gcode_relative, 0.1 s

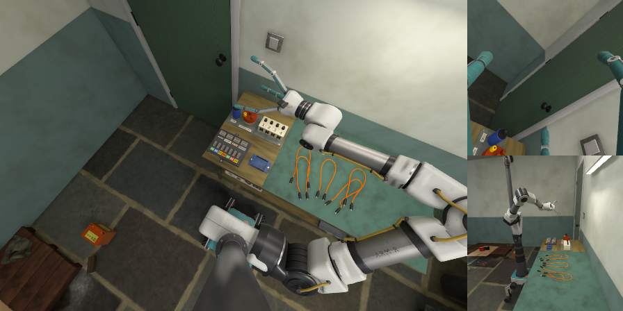R 505 197 534, 21 96 -17, 94 -15 31, 175, tips 0 -96 200, 83 48 200, -83 48 200. Base. Camera 42 21 1069, 32 17 -93, 47 -88 0

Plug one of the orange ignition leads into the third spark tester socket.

G91 G1 X0.8 Y-13.3 Z-30.5 A-1.4 B10.0 C-3.1 S174.9
